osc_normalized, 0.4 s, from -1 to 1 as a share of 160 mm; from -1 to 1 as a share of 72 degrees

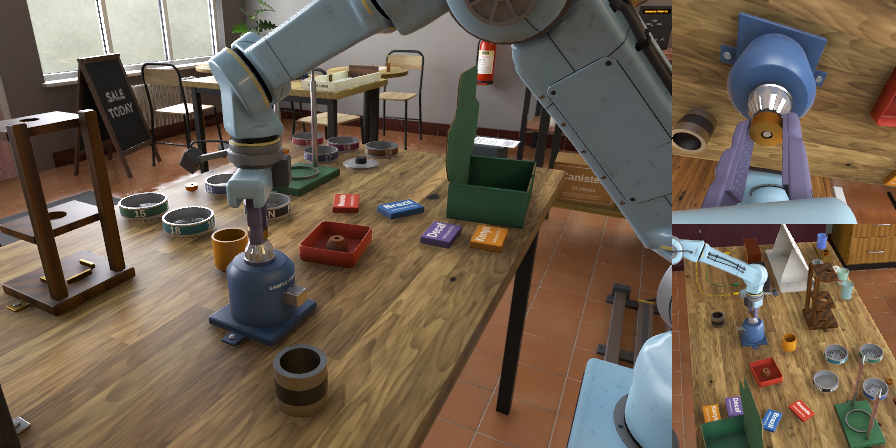R 594 96 134, 0 0 -100, 48 -88 0, 25. Camera 181 581 401, 48 -79 -39, -86 -51 -1

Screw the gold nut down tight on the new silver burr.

[-0.048, -0.004, -0.002, 0.001, 0.005, -0.507, 0.52]
